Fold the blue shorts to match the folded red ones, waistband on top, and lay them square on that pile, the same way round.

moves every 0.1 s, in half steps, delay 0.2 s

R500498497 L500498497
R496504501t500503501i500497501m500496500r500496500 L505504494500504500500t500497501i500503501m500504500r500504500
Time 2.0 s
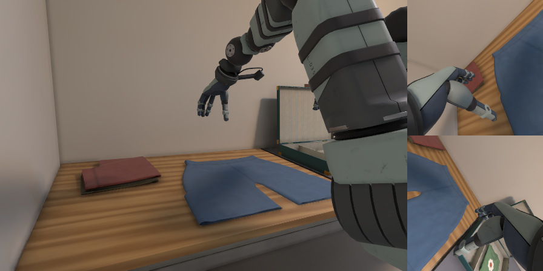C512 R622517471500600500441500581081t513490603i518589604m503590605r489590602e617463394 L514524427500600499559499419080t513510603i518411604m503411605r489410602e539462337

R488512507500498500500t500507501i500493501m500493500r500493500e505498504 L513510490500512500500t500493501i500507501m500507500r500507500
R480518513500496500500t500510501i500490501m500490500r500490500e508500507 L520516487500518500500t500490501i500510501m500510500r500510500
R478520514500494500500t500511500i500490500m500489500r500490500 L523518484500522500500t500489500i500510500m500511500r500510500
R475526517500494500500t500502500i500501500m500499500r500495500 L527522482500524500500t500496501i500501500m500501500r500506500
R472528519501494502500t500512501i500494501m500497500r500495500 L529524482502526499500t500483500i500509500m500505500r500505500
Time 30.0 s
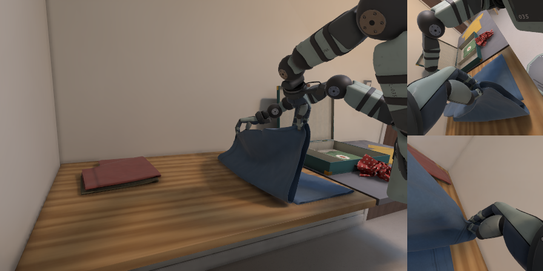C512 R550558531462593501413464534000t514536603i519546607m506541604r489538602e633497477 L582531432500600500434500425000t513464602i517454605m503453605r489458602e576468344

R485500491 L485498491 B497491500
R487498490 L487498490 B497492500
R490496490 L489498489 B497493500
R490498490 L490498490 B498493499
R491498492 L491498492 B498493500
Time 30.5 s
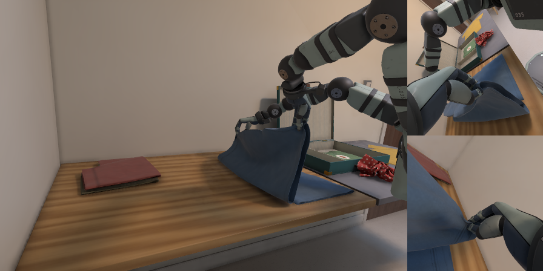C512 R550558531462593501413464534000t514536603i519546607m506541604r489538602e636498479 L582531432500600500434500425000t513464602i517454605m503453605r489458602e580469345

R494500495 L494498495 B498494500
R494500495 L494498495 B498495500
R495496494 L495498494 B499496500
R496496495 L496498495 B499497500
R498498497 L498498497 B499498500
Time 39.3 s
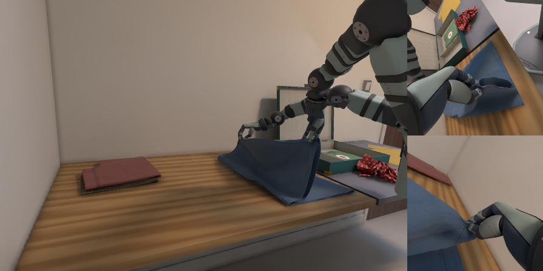C512 R555566534456590491415462536000t514536603i519546607m506541604r489538602e642505488 L597544439469594486439469427000t514463602i517453605m503454605r489459602e584466365

R516512505 L549544521498500507500
R516514505 L546544517498500507500
R515512503 L545542516498500507500
R512512503 L543540517498500507500
R512512503 L539538515498500507500
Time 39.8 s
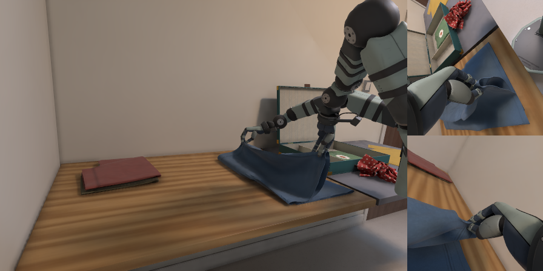C512 R559571536456589491415462536000t514536603i519546607m506541604r489538602e643506490 L609557444462591483442463428000t514463602i517453605m503454605r489459602e590466382

R512510503 L535534513496500505500
R511508501 L531528511498500504500
R508506501 L525524509500500503500
L515514503
hold
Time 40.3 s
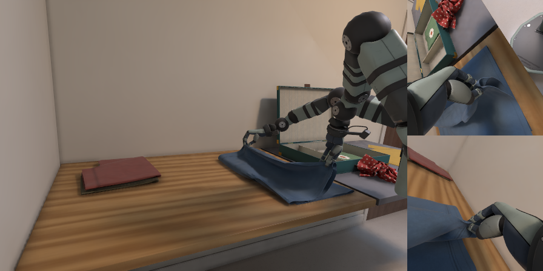C512 R562574537456589491415462536000t514536603i519546607m506541604r489538602e644507491 L619567449458589481444458429000t514463602i517453605m503454604r489459602e598467396

hold
R502498496
hold
hold
R500496497
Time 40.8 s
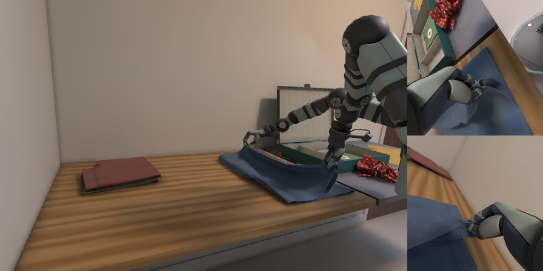C512 R562574538456590491415462536000t514536603i519546607m506541604r489538602e644507491 L620568449457588481444458429000t514463602i517453605m503454604r489459602e598468396

hold
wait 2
R504500499 L506502501
R506504501 L512508503
R508508501 L519512505
R510508500 L522514506
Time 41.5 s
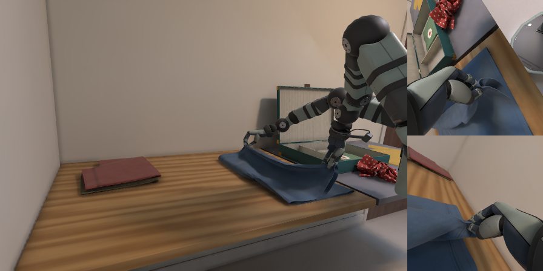C512 R562574538456590491415462536000t514536603i519546607m506541604r489538602e644508491 L620568450457588481444458429000t514463602i517453605m503454604r489459602e599468398

R510506500 L523514507e507514525
R508506501 L520514507
R507506500 L518512507
R507504500 L515508503
R506502498 L510504500
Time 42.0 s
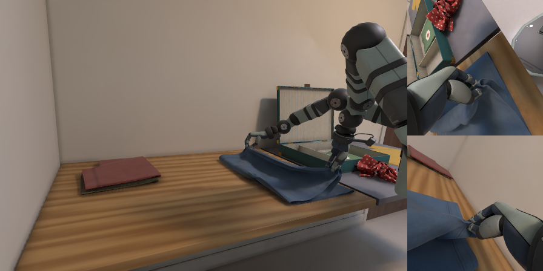C512 R564577539456589491415462536000t514536603i519546607m506541604r489538602e644509492 L626572452457588481444458429000t514463602i517453605m503454604r489459602e602471404

hold
hold
hold
hold
hold
hold
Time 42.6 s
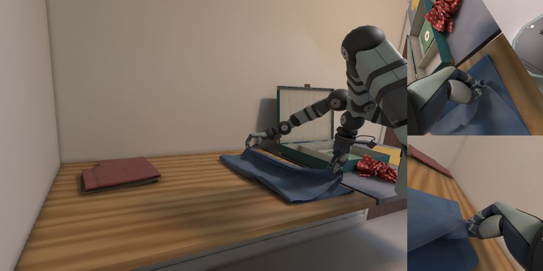C512 R565578539456589491415462536000t514536603i519546607m506541604r489538602e644509493 L627573453457588481444458429000t514463602i517453605m503454604r489459602e603471405

R504500499 L507502500
R507502500 L514506502
R510504503 L519508505
R512504503 L520510507
R511502501 L519508505
R508502501 L515506503
L508504501
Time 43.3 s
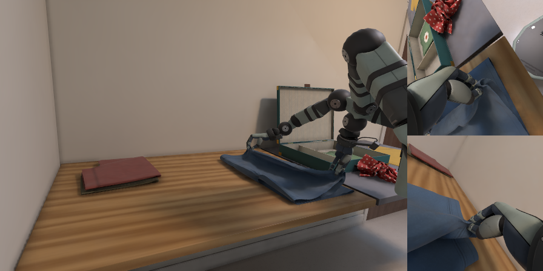C512 R567579540456590491415462536000t514536603i519546607m506541604r489538602e645509493 L632575454457588481444458429000t514463602i517453605m503454604r489459602e606473408

hold
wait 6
Rt504530482i497475487 Lt504473484i499521490
Rt501517491i498487494m498500498r499509502 Lt501485493i500510496m501500499r499491502
Rt499489501i499511500m498518502r498522503 Lt499512502i500488501m500483502r499481502
Rt499468502i499525500m500533501r499532501 Lt498531503i500477501m500472501r498468500
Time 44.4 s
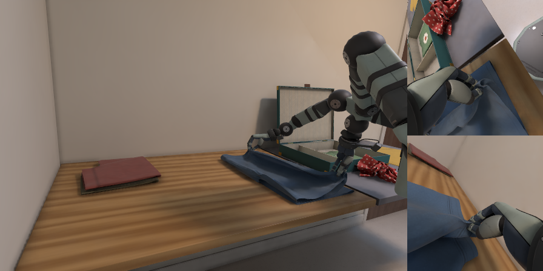C512 R568579540456589491415462536000t514536603i519546607m506541604r489539602e645509494 L633576455457588481444458429000t514463602i518453605m503454604r489459602e607473409

Rt499464502i499528499m499530501r500527499 Lt499536502i500471499m500475500r500477499
Rt499474500i499521498m499517499r502516498 Lt499525500i500480499m500485499r502487499
Rt500490499m499507499r502508498 Lt500510499i500491499r502493499
Ri500503500 Li500499500
Ri501500500
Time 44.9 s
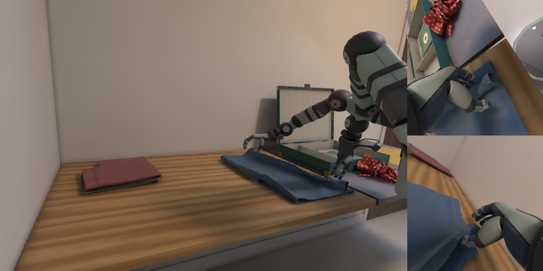C512 R568579540456589491415462536059t513503605i518575605m504574605r489574603e645509494 L633576455457588481444458429058t513496605i518425605m503426605r489428603e607473409

Ri500499500
hold
Le480514507
Le463528514
Le457534516
